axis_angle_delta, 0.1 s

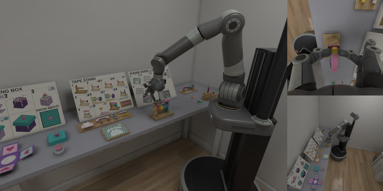R 521 24 132, 9 -9 -99, 67 -73 13, 17, tips 0 -22 157, 30 102 174, 0 18 160, -30 95 176. Base. Camera 370 975 583, 22 -89 -39, -97 -23 -1

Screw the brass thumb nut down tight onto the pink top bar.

position: 0.0 0.0 -0.1; rotation: 0.00 0.00 -1.00 26.0; gripper: 0.3; thumb: 0.0 0.4 -0.2; index: 0.0 0.6 -0.4; middle: 0.0 -0.9 -0.5; ring: 0.0 0.0 0.0
base: 0.0 0.0 0.0
